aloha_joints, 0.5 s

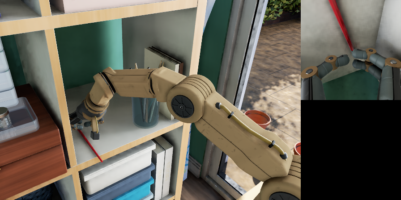R joints 69 55 52 -16 46 -65, 241 -509 33, 15 -53 -83, 95 -16 28, 3, tips 0 -9 108, 10 9 109, -10 8 109. Torso joints 396. Camera 440 102 514, -50 -69 -53, -82 57 3
[1.210, 0.964, 0.913, -0.276, 0.794, -1.130, 0.03, 0.000, -0.009, 0.108, 0.010, 0.009, 0.109, -0.010, 0.008, 0.109, 0.396]

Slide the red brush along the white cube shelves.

[1.216, 1.036, 0.823, -0.260, 0.807, -1.146, 0.03, 0.000, -0.010, 0.108, 0.010, 0.009, 0.109, -0.010, 0.008, 0.110, 0.396]
